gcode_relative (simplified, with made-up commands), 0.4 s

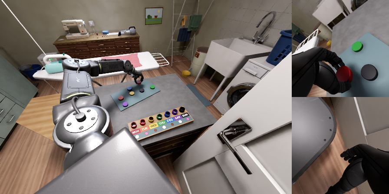R 41 -261 355, -49 -8 -87, 87 -2 -49, 81, tips 13 -10 103, 18 89 104, 3 90 105, -11 90 102, -24 88 86. L 490 578 863, 0 1 -100, -100 5 0, 34, tips 13 -17 104, 20 -62 105, 5 -64 105, -8 -34 48, -18 -35 43. Base. Head 48 47. Camera 104 61 1362, 46 51 -73, 74 -67 0

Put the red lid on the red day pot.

T2 G91 G1 X-37.9 Y-39.0 Z1.6 A-0.2 B0.2 C-16.1 S19.2
T2 M100 (ring) -0.1 -0.9 -0.7
